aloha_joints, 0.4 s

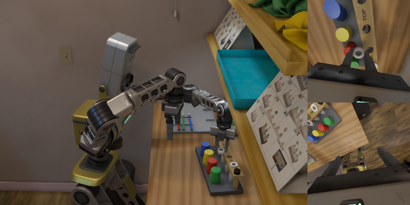R joints 152 33 -118 91 -41 102 -130, 368 -167 1230, 0 0 -100, 0 -100 0, 110. L joints 90 23 -80 73 -93 100 -46, 530 119 984, -1 0 -100, 100 -9 -1, 32. Torso joints 389. Base. Camera 633 -1291 1932, -26 85 -46, 96 29 -1
[1.570, 0.405, -1.395, 1.272, -1.620, 1.744, -0.800, 0.29, 2.661, 0.584, -2.057, 1.593, -0.710, 1.772, -2.271, 1.00, 0.389, 0.000, 0.000, 0.000]

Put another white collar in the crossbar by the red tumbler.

[1.588, 0.296, -1.408, 1.013, -1.647, 1.720, -0.953, 0.24, 2.661, 0.584, -2.057, 1.593, -0.709, 1.772, -2.271, 1.00, 0.388, 0.000, 0.000, 0.000]
